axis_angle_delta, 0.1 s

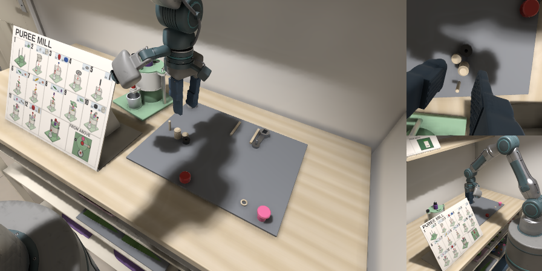R 544 7 147, -1 0 -100, -96 26 1, 33. Base. Camera 113 -322 546, 64 36 -68, 54 -84 6

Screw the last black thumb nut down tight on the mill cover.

position: -0.2 -1.3 -4.1; rotation: -0.04 -0.11 -0.99 3.7
base: 0.0 0.0 0.0
